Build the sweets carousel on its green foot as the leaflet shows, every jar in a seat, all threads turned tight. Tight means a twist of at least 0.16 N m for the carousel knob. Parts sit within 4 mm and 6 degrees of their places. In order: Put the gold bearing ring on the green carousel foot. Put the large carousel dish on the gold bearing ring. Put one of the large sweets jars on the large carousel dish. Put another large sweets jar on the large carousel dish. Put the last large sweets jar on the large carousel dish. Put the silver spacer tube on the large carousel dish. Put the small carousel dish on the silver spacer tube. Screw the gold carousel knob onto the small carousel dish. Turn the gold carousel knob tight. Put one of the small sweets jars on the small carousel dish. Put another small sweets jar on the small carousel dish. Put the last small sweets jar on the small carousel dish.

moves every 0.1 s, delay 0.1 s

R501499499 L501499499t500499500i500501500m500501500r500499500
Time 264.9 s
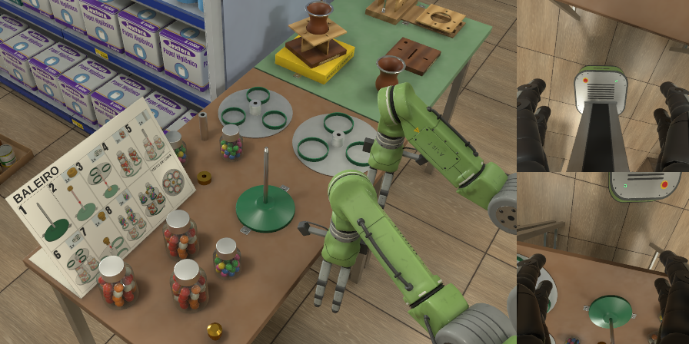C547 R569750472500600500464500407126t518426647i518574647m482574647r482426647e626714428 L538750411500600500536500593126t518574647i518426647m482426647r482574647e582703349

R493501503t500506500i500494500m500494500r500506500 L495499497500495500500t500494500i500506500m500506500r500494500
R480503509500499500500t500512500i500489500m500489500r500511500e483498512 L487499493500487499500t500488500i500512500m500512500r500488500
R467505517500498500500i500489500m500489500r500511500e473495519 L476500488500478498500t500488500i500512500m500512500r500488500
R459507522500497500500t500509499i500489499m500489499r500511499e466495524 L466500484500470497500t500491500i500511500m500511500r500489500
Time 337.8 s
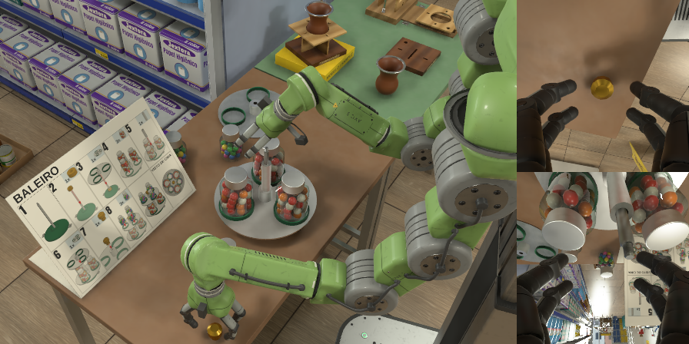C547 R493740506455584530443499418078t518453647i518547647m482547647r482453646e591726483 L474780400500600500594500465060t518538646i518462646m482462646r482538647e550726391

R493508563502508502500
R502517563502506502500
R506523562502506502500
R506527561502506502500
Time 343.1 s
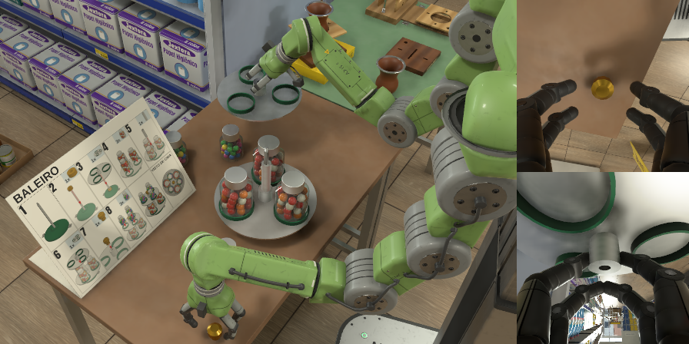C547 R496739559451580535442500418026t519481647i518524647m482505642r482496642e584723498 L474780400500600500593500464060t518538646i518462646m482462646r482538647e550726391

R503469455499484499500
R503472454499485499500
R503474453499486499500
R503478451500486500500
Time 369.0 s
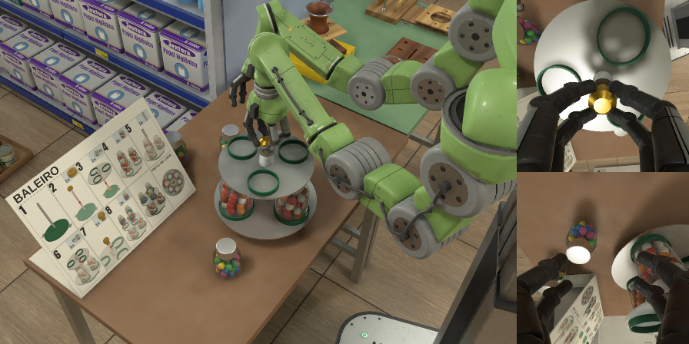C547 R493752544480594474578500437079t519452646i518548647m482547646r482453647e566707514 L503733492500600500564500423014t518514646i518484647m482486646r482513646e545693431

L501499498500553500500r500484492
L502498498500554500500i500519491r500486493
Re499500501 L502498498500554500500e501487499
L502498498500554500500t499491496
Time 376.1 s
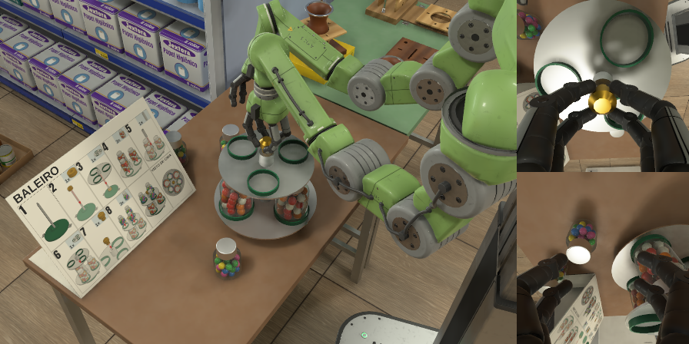C547 R493752544480594474578500437079t519452646i518548647m482547646r482453647e566708514 L503733492500600500569500428015t519515647i518484647m482486646r482515646e545693431

L501499498500554500500t500486494i500521490m500518492r500484493
L501499498500554500500t500488495i500520491
L502498498500553500500
L502498498500553500500
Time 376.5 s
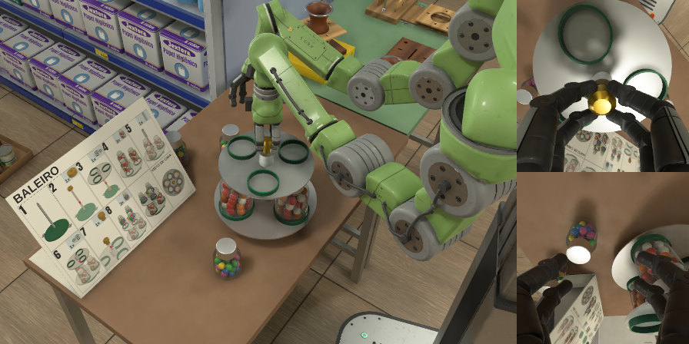C547 R493752544480594474578500437079t519452646i518548647m482547646r482453647e566708514 L502733492500600500507500400009t519511645i518486646m482488645r482511644e546689431

Re499500501 L502498498500553500500t499490496e501487499
L502498498500554500500
L502498498500554500500
L502498497500554500500
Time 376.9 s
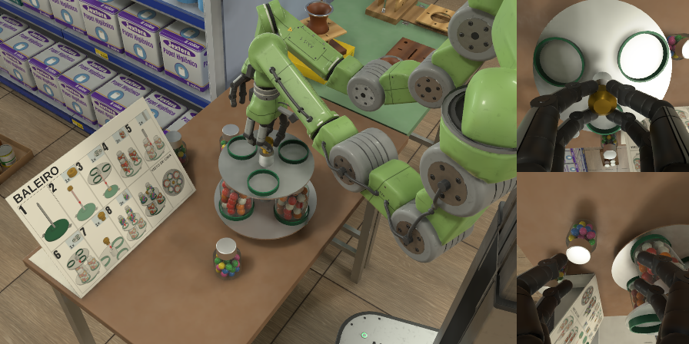C547 R493752544480594474578500437079t519452646i518548647m482547646r482453647e566708514 L502733492500600500427499432008t519511646i518487646m482488645r482512645e547685430

L502498497500553500500
L501498497500553500500
L501498497500554500500
L501498497500554500500e498499501
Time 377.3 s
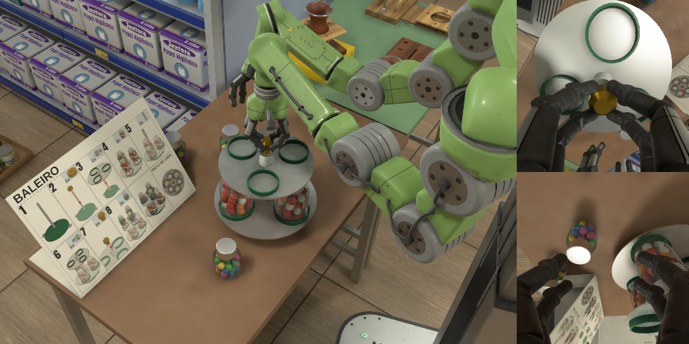C547 R493752545480594474578500437079t519452646i518548647m482547646r482453647e566708514 L503734492500600500400500504008t519511646i518487646m482488645r482512645e547681429

Re500498500 L501498497500553500500
L501498497500553500500e498500502
Re498496501 L501498497500554500500i501517492m501515493r501485493
L501498497500554500500e498500502
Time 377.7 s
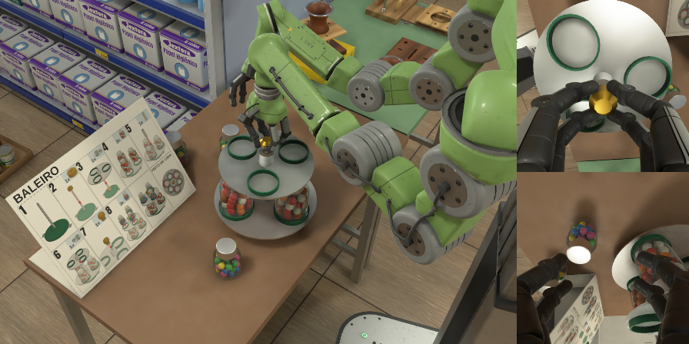C547 R493752544480594474578500437079t519452646i518548647m482547646r482453647e566709514 L503734492500600500433500574007t519511646i518488646m482489645r482512645e547681429

Re498497501 L501499498500553500500i501517493m501514494r501485494e498505502
L501498498500553500500
L501498498500554500500e498498502
L501499498500554500500t498490495i501517492m501514494r501485494e498500502
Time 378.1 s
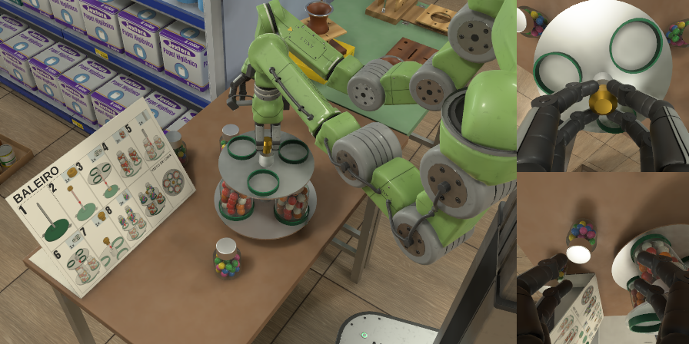C547 R493752544480594474578500437079t519452646i518548647m482547646r482453647e566708514 L503734492500600500506500600008t519511646i518488646m482489645r482512645e547681429

L501499498500554500500i501516493m501513494r501486494e498501502
L501499498500554500500i501515493m501512494r501486494
Re499498501 L501498497500550500500i501516493m501513494r501486494e498500502
L501498497500531500500t499489495i501517492m501514493r501485493
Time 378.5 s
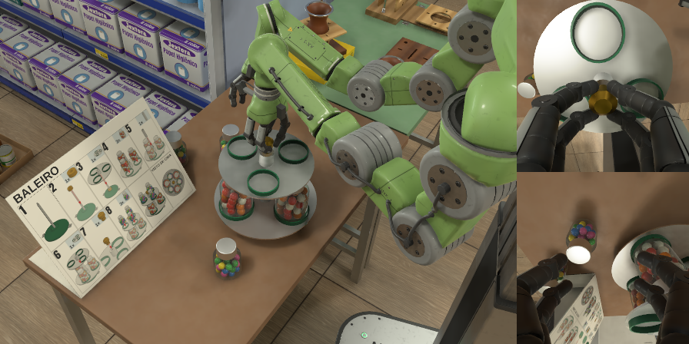C547 R493752544480594474578500437079t519452646i518548647m482547646r482453647e566709514 L503734492500600500576500565008t519511646i518488646m482489645r482512645e547680429

L501499498500512500500i501517492m501515493r501485493
L501498498500502500500i502517492m502515493r501485493
Lt498491496i502515494m502512495r502488495
Lt499495498i501509497m501507498r501493498
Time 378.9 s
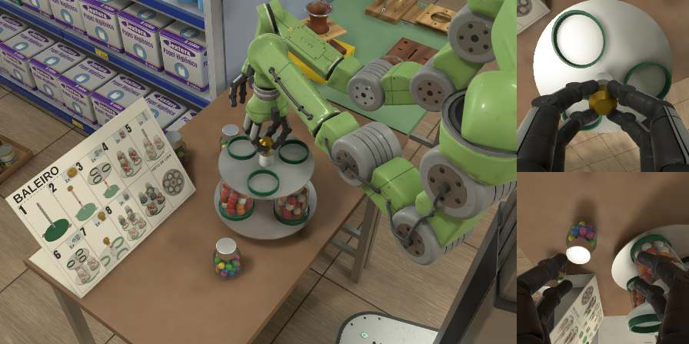C547 R493752544480594474578500437079t519452646i518548647m482547646r482453647e566708514 L503734492500600500591500541008t519511646i518488646m482489645r482512645e547681429

L501498498500499500500t500498499i500503499m500502499r500497499
L501499498500498500500t500501500i500499500m500500499r500501500
L501499498500498500500m500499500
L501499498500495500500t500502500i500498500m500499500r500502500
L501499498500476500500t500502500i500498500m500498500r500502500
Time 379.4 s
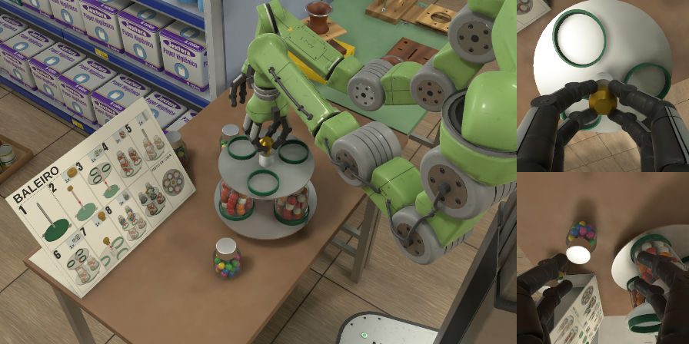C547 R493752544480594474578500437079t519452646i518548647m482547646r482453647e566708514 L503733492500600500590500543011t520513646i518486647m482487646r482514645e547681429

L501499498500455500500t499506500i500494500m500494500r500506500
L501499498500445500500t499507500i500493500m500493500r500508501
L501499498500443500500t499507500i500493500r500508501
L501500498500443501500t500503500i500497500r500503501
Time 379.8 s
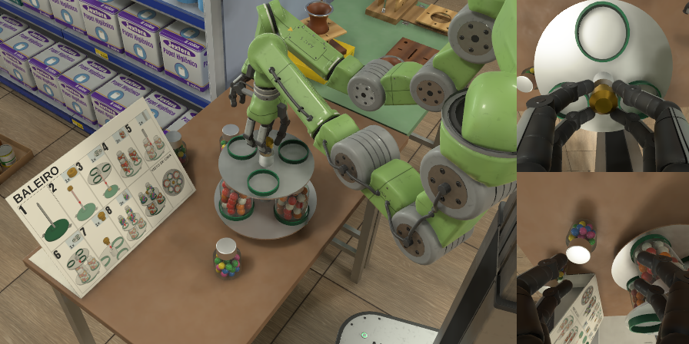C547 R493752544480594474578500437079t519452646i518548647m482547646r482453647e566708514 L503733492500600500563500578019t519517646i518482647m482483646r482517645e547684430

L501500499500443501500
L501499499500443500500
L501499499500443500500i500501500
L501499498500443500500
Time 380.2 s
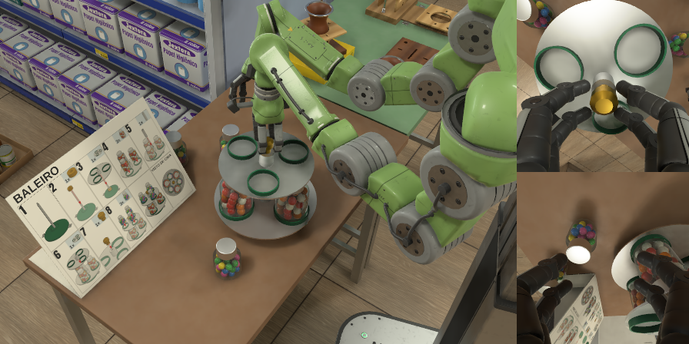C547 R493752544480594474578500437079t519452646i518548647m482547646r482453647e566708514 L503733492500600500473500596028t519522646i518478647m482479646r482522646e546688430

L501499499500444500500
L500499499500444500500
L501500498500443500500e498505502
L501499498500443500500e499500500
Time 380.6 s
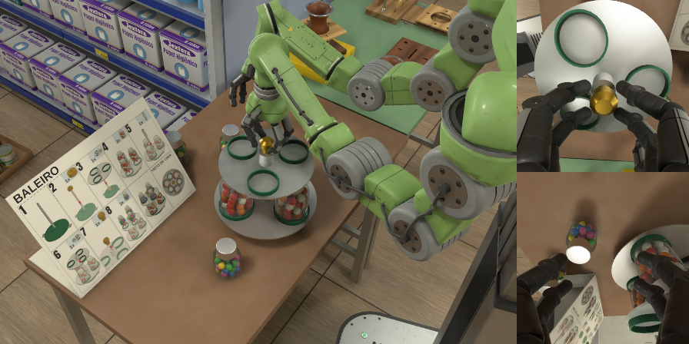C547 R493752544480594474578500437079t519452646i518548647m482547646r482453647e566708514 L503733492500600500410500545027t519522646i518479647m482479646r482522646e545693431

L501499498500443500500
L501499499500444500500e498501502
L500500499500444500500e499499502
L501500498500443500500e499499501
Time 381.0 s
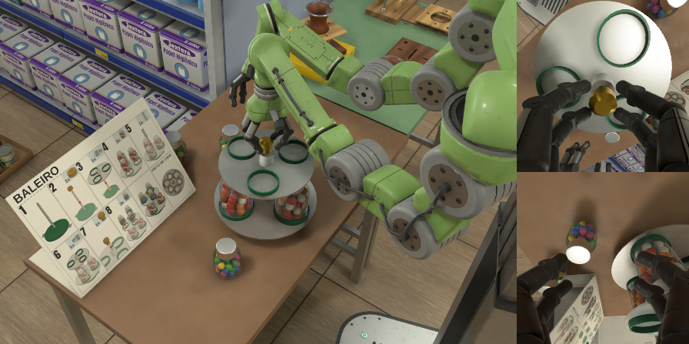C547 R493752544480594474578500437079t519452646i518548647m482547646r482453647e566708514 L503733492500600500407500463027t519522646i518479647m482479646r482522646e545694432

L501500498500443500500e499501501
L501499499500444501500e499500502
L500499499500443501500e499500502
L501499498501443500500e499499501
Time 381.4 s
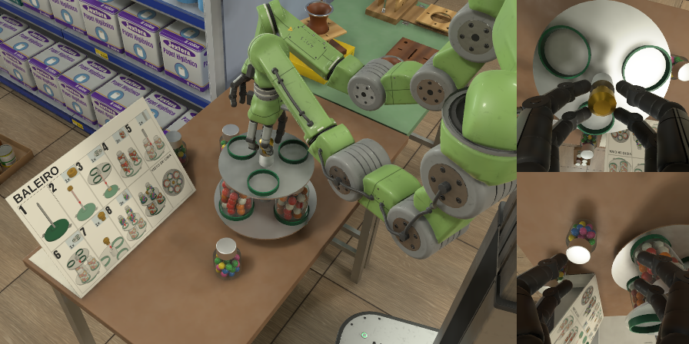C547 R493752544480594474578500437079t519452646i518548647m482547646r482453647e566708514 L503734492500600499465499406027t519522646i518479647m482479646r482522646e545694432

L501499498501443500500e499499501
L501499498500443500500e499500502
L501499498500443500500e499501502
L501499498500443500500
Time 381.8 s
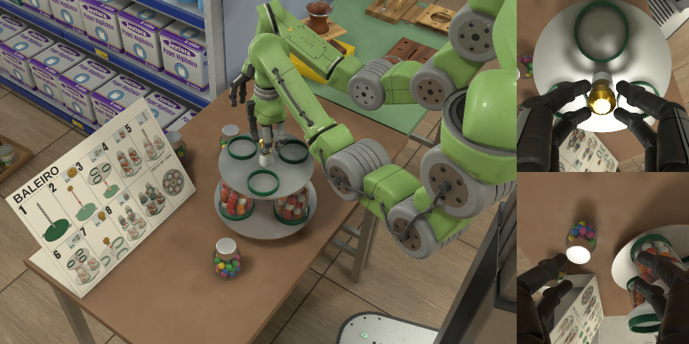C547 R493752544480594474578500437079t519452646i518548647m482547646r482453647e566708514 L503733492500600500547500412027t519522646i518479647m482479646r482522646e545693432

L501499499501447500500
L500499499501467501500
L500499498500488500500
L501499498500498500500
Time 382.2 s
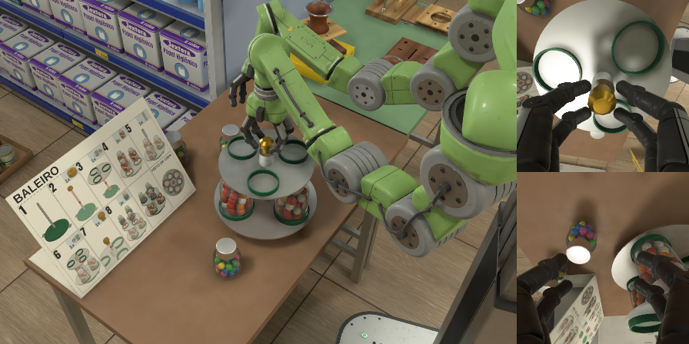C547 R493752544480594474578500437079t519452646i518548647m482547646r482453647e566708514 L503733492500600500593500463027t519522646i518479647m482479646r482522646e545696432

hold
hold
L501499499500501500500t500498500i500503500m500502500r500498500
L501499499500502500500t500493500i500505500m500507500r500495500
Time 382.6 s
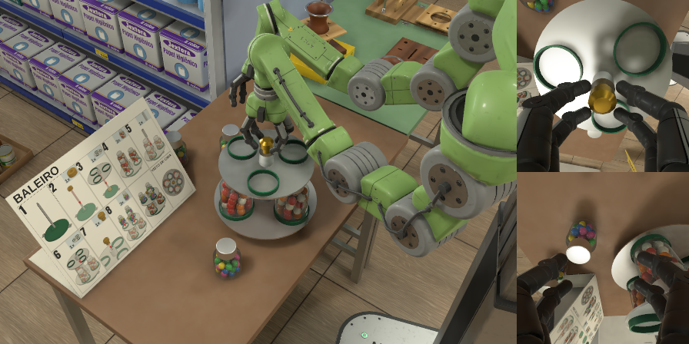C547 R493752544480594474578500437079t519452646i518548647m482547646r482453647e566708514 L503733492500600500594500465027t519522646i518479647m482479646r482522646e545696432

Lt500491500i500505500m500509500
L501500498500505500500t500496500i500505500m500504500r500495500
Re499500501 L501500498500522500500t500496500i500505500m500504500r500495500e500493499
L501499498500541500500t500501500i500501500m500499500
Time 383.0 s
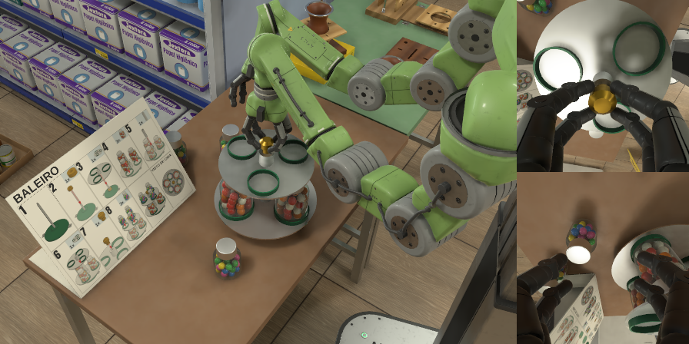C547 R493752544480594474578500437079t519452646i518548647m482547646r482453647e566708514 L503733492500600500592500461016t519515646i518483647m482485646r482517646e545696432

L501499498500550500500t500495499i500507497m500507498r500494498
L501499498500553500500t499491496i500515493m500514494r500488494
L501499499500553500500t499487495i500521491m500519492r500483492
L501499499500552500500t499488495r500485493
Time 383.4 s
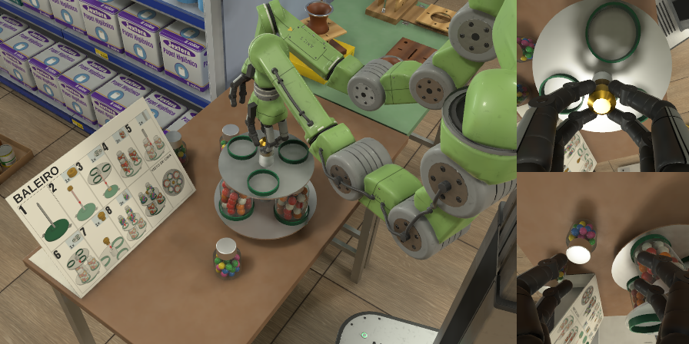C547 R493752544480594474578500437079t519452646i518548647m482547646r482453647e566708514 L502734492500600500547500412012t519513646i518485646m482487646r482512645e546692431

L502498498500552500500i500518492
Re499500501 L502498498500552500500t499488495i500519492m500517493r500485494e501487498
L502498498500552500500
L502498497500552500500
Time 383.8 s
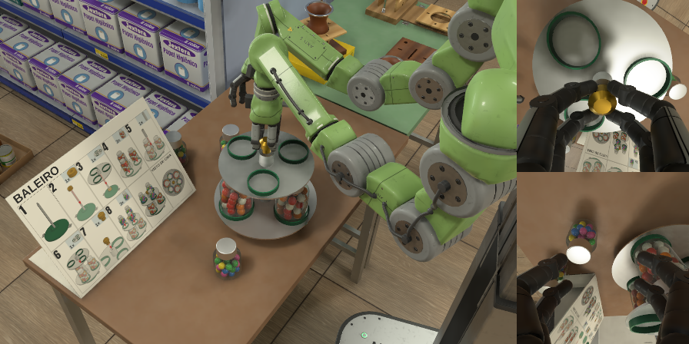C547 R493752544480594474578500437079t519452646i518548647m482547646r482453647e566708514 L502734492500600500472500404010t519512646i518486646m482489645r482511645e546688430

L502498497500552500500
L502499497500552500500
L502499497500552500500
L502498497500552500500
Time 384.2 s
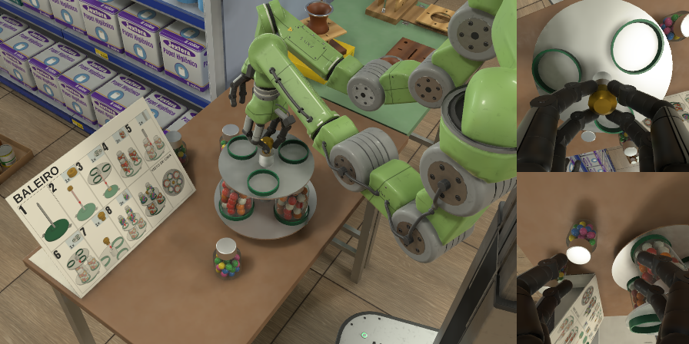C547 R493752545480594474578500437079t519452646i518548647m482547646r482453647e566708514 L502734492500600500413500450010t519512646i518486646m482489646r482511645e547684429

L502498497500552500500
L501499497500552500500i500517493m500515493r500486494
L501499497500552500500e498498502
L501498497500552500500t499489495i500516493r500487494
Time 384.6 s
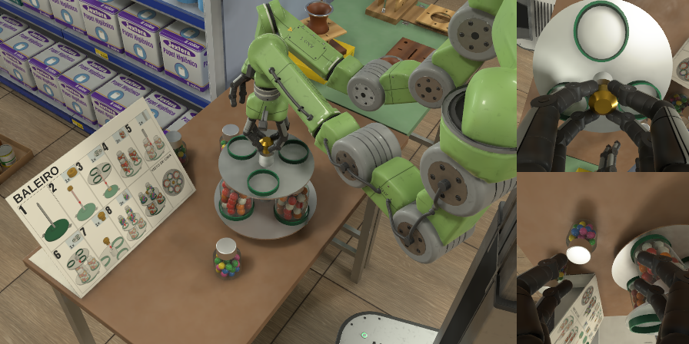C547 R493752544480594474578500437079t519452646i518548647m482547646r482453647e566708514 L503734493500600500403500525010t519512646i518487646m482489645r482511645e547681429

L501499497500552500500m500514493e498499502
L501499497500550500500
Re498496501 L501499497500542500500e499501502
L500499497500532500500
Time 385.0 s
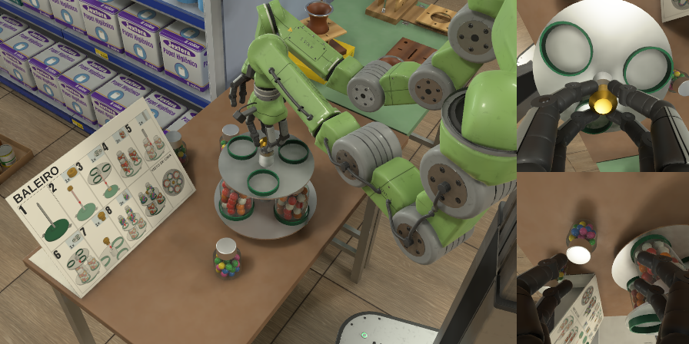C547 R493752544480594474578500437079t519452646i518548647m482547646r482453647e566709514 L503734492500600500448500585010t519513646i518487646m482490645r482512645e547680429

L500499497500528500500i500517492m500515493r500486493
L500498497500527501500e499499502
L500498498500527501500e499502502
L500498498500525500500
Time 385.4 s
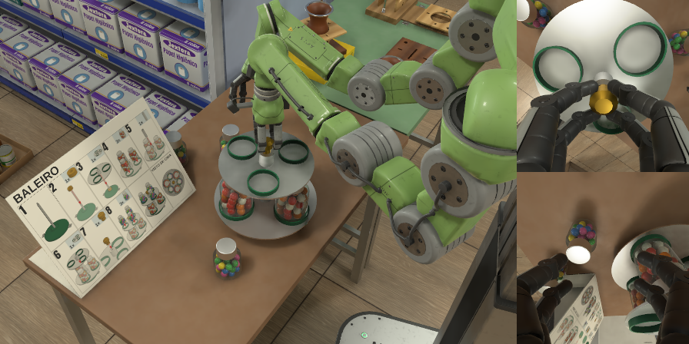C547 R493752544480594474578500437079t519452646i518548647m482547646r482453647e566708514 L503734492500600500490500599009t520512646i518487646m482491645r482512645e547681429

L500498498500519500500t498488495i500518492m500514493r500485493
L500498498500513500500
L501499498500497500500t498489495m500512494
Lr500486494
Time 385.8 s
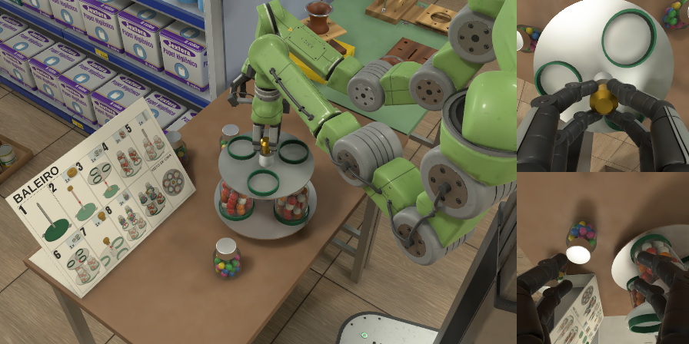C547 R493752544480594474578500437079t519452646i518548647m482547646r482453647e566709514 L503734492500600500518500598008t521511645i518487646m482493644r482511644e547680429

hold
hold
hold
L500499499500510500500i500516493r500488495e498501502
L500499499500521500500t497490496m500510495r500489495
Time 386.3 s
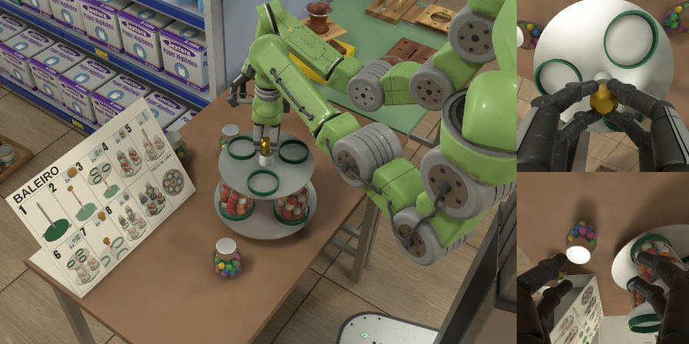C547 R493752544480594474578500437079t519452646i518548647m482547646r482453647e566709514 L503734492499600500512500599008t521511646i518487646m482493644r482510644e547681429

L500499499500525500500t497491496i500515493m500509495
L500499499500525499500t497492497i500515494m500508496r500490496
L500499499500516500500t497493497i500515494m500507496r500491496
L500498499500507500500t496496498i500514495m500504497r500492497
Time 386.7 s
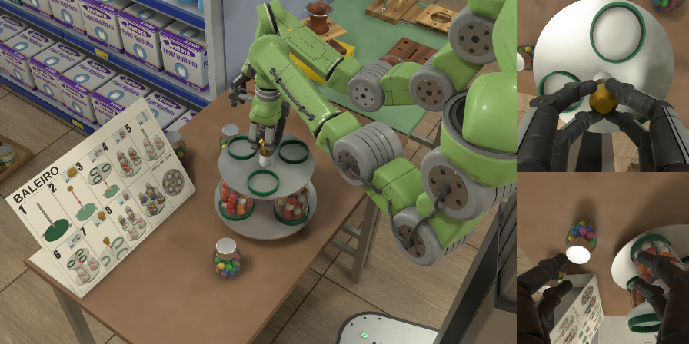C547 R493752544480594474578500437079t519452646i518548647m482547646r482453647e566709514 L503734492500600500543500590007t522509645i518486646m482496644r482510644e547680429

Lt496498499i500512496m500501499r500495498
Lt496499500i500510497m500499500r500497499
L501499499500500500500t496500500i500508497m500498500r500498499
hold
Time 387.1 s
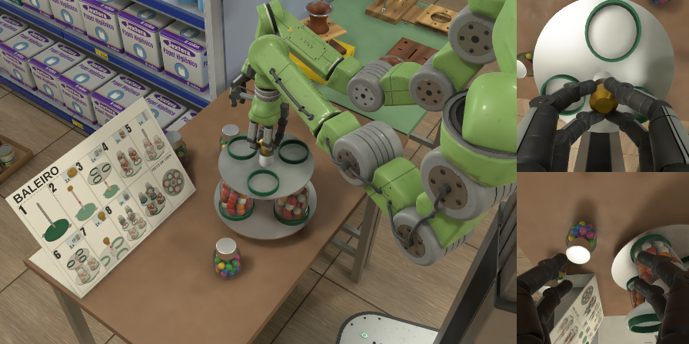C547 R493752544480594474578500437079t519452646i518548647m482547646r482453647e566709514 L503734492500600500547500588007t523508645i518485646m482496644r482510644e547680429

Lm500498500
hold
L501499499500500500500
hold
hold
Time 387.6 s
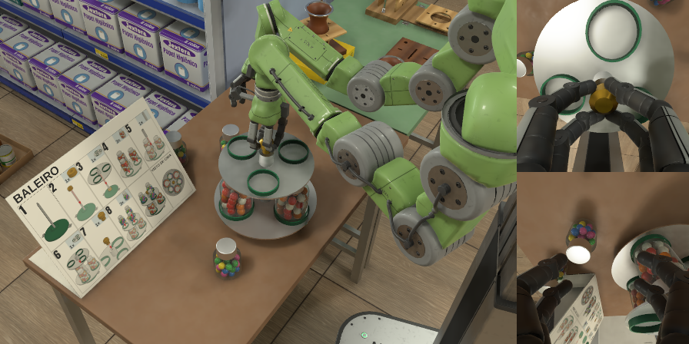C547 R493752544480594474578500437079t519452646i518548647m482547646r482453647e566709514 L503734492500600500546500589008t523508645i518485646m482496644r482510644e547680429

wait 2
L500499499500502500500t497503500i500504498m500494501r500502500
Lt497517503i500488501m500478504r500517503
Re499498501 Lt497530503i500473501m500462504r500532503e498504502
Lt497533502i500469501m500460503r500534502
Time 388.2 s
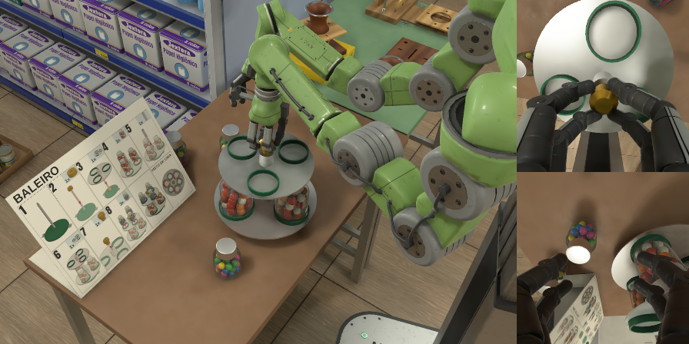C547 R493752544480594474578500437079t519452646i518548647m482547646r482453647e566709514 L503734492499600500546500589021t521517646i518481646m482486646r482518646e547680429

L500500498500500500500t498525500m500472500
L501497498t499513499i500488499m500487499
L501488498t499505499
L501480498500499499500
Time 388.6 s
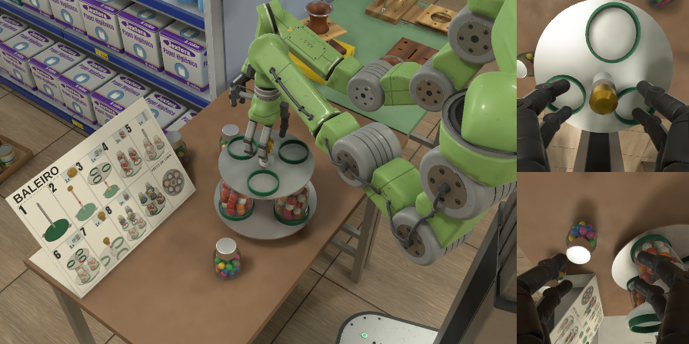C547 R493752544480594474578500437079t519452646i518548647m482547646r482453647e566709514 L503733492500600500546500589077t519547647i518453647m482453647r482546647e547681429

L499478495500492498500
L495480489499483497500
L487483477499476496500
L480488464499471495500e487498486
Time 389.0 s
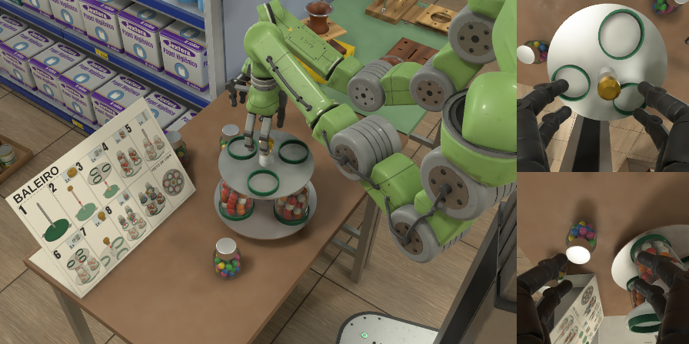C547 R493752544480594474578500437079t519452646i518548647m482547646r482453647e566709514 L501724489503600499531500595079t518547647i518453647m482453647r482547647e546676429

Re499499501 L474499453499468493500e485507480
L470509447500465493500
L470521447501465493500
L472530449501465493500
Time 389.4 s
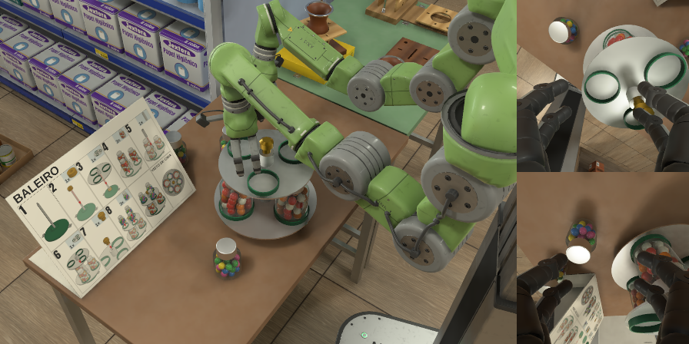C547 R493752544480594474578500437079t519452646i518548647m482547646r482453647e566709514 L489725470512599503482499598079t518547647i518452647m482453647r482547647e541679420

L474535453501465494500
L475538454502466495500
L476539455503467497500
L476539455503466498500
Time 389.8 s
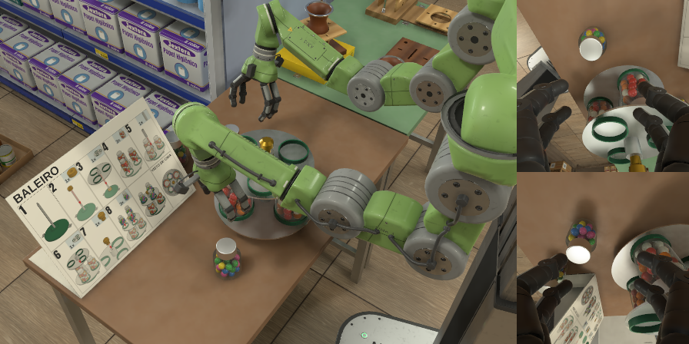C547 R493752544480594474578500437079t519452646i518548647m482547646r482453647e566709514 L478741450517598514436500577079t518547647i518452647m482453647r482547647e536691409

L478538457502467498500
L479534461502471499500
L484527471502478500500
L490518480502484500500
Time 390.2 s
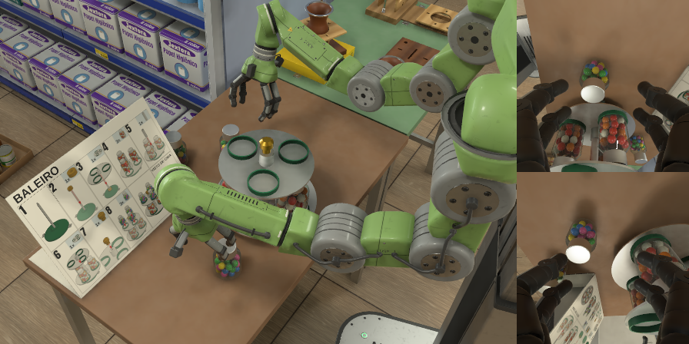C547 R493752544480594474578500437079t519452646i518548647m482547646r482453647e566709514 L468757434511596524409501541079t518547647i518452647m482453647r482547647e535703400

L495509490501492501500
hold
hold
hold
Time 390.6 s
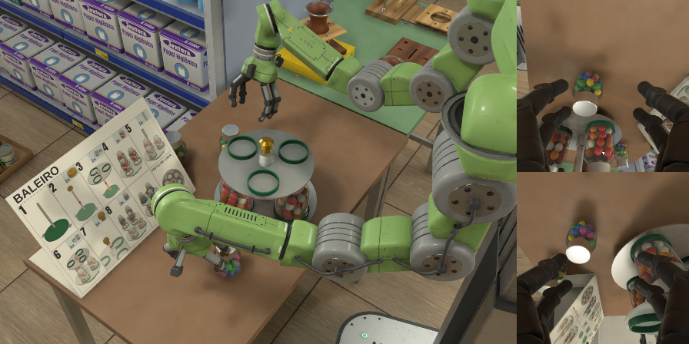C547 R493752544480594474578500437079t519452646i518548647m482547646r482453647e566709514 L466760430508596526405500531079t518547647i518452647m482453647r482547647e536707397

L501499500500500500500
hold
L501499499 B502500500
B509501500
B519503500
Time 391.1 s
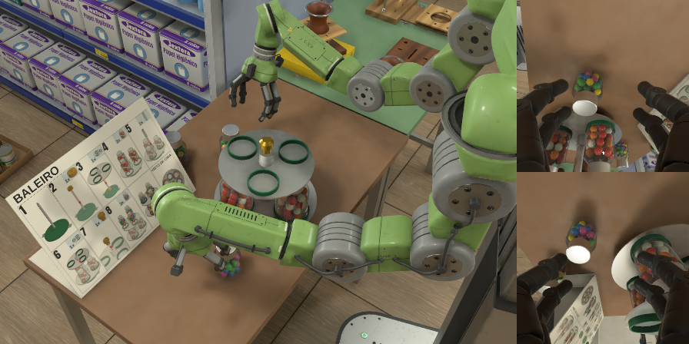C547 R493752544480594474578500437079t519452646i518548647m482547646r482453647e566709514 L465760430508596526405500531079t518547647i518452647m482453647r482547647e535707397

B529504500
B537505500
B543506500
B547506500
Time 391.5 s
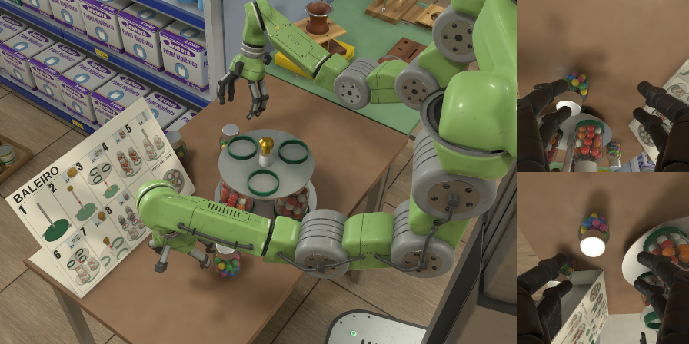C547 R483752546479594474578500437079t519452646i518548647m482547646r482453647e554708516 L455760432508596526405499531079t518547647i518452647m482453647r482547647e524707399

B549506499
B548506499
B545506500
B540506500
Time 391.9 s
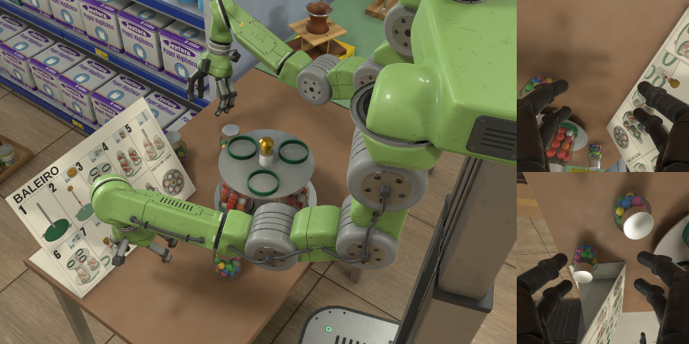C547 R461752550480595474578500437079t519452646i518548647m482547646r482453647e534709520 L434760436509596526405500531079t518547647i518452647m482453647r482547647e504707403

B534505500
B526503500
B516502500
hold
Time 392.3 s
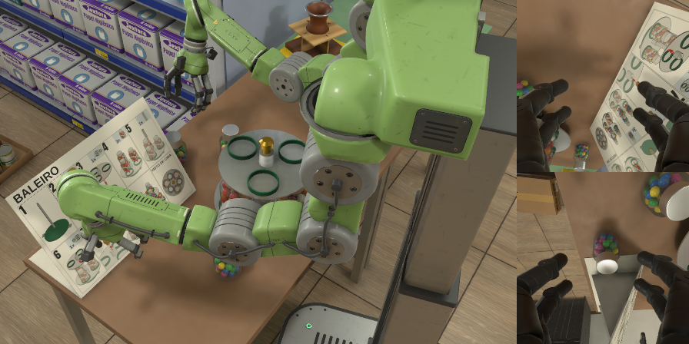C547 R446752553480595474578500437079t519452646i518548647m482547646r482453647e520709522 L419760439509596526405500531079t518547647i518452647m482453647r482547647e490707405

hold
hold
hold
hold
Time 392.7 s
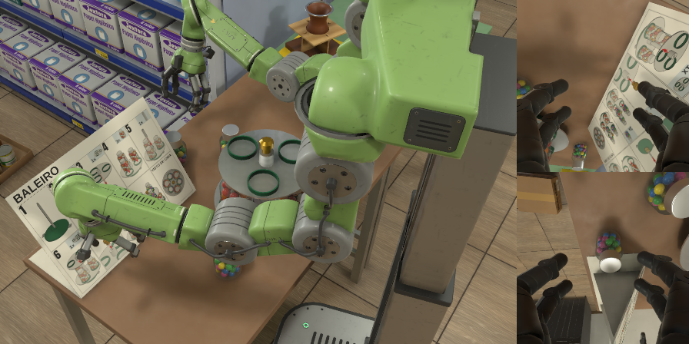C547 R446752553479594474578500437079t519452646i518548647m482547646r482453647e519709522 L419760439508596526405499531079t518547647i518452647m482453647r482547647e489707406

hold
hold
hold
hold
